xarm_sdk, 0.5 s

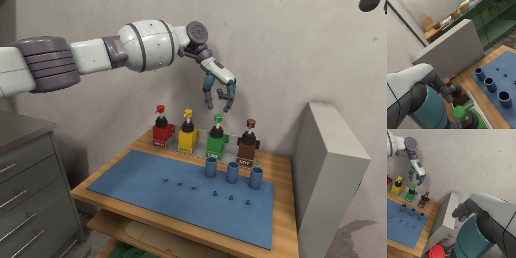R 520 -330 509, 0 0 -100, 100 0 0, 119, tips 21 -14 152, 30 130 154, 6 130 155. L 937 -29 213, 0 0 -100, -7 100 0, 21, tips 21 -29 153, 22 -87 154, 9 -55 93. Camera 255 -270 472, 80 40 -44, 46 -89 2
right.set_servo_cartesian([520.5, -330.4, 508.8, -180.0, 0.0, 90.0])
right.set_gripper_position(850)
right.move_thumb(21.3, -13.6, 151.9)
right.move_index(29.9, 129.6, 153.6)
right.move_middle(5.8, 130.3, 154.5)
left.set_servo_cartesian([937.1, -29.5, 213.3, 179.9, 0.1, -176.1])
left.set_gripper_position(153)
left.move_thumb(21.0, -29.0, 153.0)
left.move_index(22.4, -87.2, 154.3)
left.move_middle(8.5, -54.6, 92.6)

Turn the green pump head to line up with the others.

right.set_servo_cartesian([520.5, -330.4, 508.8, -180.0, -0.2, 90.0])
right.move_thumb(21.2, -13.5, 151.9)
right.move_index(30.0, 129.5, 153.6)
left.set_servo_cartesian([906.9, -33.8, 294.5, 179.8, 0.2, -171.7])
left.set_gripper_position(269)
left.move_thumb(21.0, -17.9, 153.0)
left.move_index(21.3, -98.1, 154.3)
left.move_middle(8.3, -54.8, 92.5)
